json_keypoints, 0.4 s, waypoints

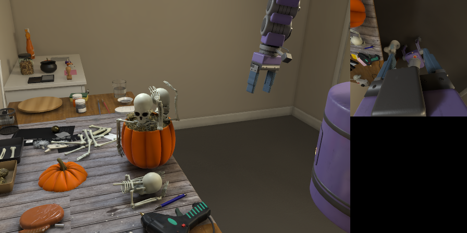R 441 -251 285, 11 13 -99, -32 -93 -16, 76. Base. Camera 35 815 638, 54 -75 -39, -81 -59 1
{"arm": {"points": [428.2, -266.1, 403.7, 456.6, -205.9, 292.9, 425.7, -295.6, 277.9]}, "base": [0.0, 0.0, 0.000]}

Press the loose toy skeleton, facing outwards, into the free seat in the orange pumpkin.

{"arm": {"points": [439.1, -210.3, 369.0, 497.3, -143.4, 275.0, 437.5, -209.7, 239.8]}, "base": [-0.1, 0.0, 0.000]}
